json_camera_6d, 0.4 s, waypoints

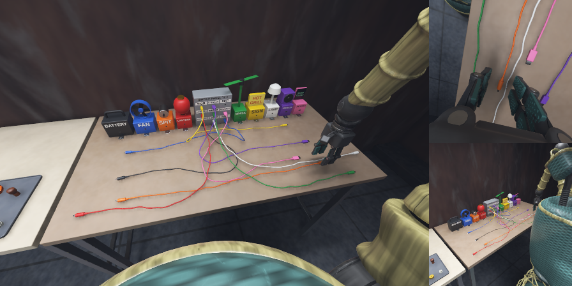R 442 52 694, 3 71 71, -22 -69 69, 46. Base. Head -13 44. Camera 589, 0 -71 -70
{"arm": {"position": [0.442, 0.052, 0.694], "rotation": [-0.976, 0.176, -0.132, -0.217, -0.687, 0.693], "gripper": 0.046}, "base": [0.000, 0.000, 0.000], "head": [-0.221, 0.775]}

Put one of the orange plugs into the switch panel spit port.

{"arm": {"position": [0.440, 0.063, 0.710], "rotation": [-0.978, 0.154, -0.143, -0.210, -0.685, 0.698], "gripper": 0.021}, "base": [0.000, 0.000, 0.000], "head": [-0.221, 0.775]}
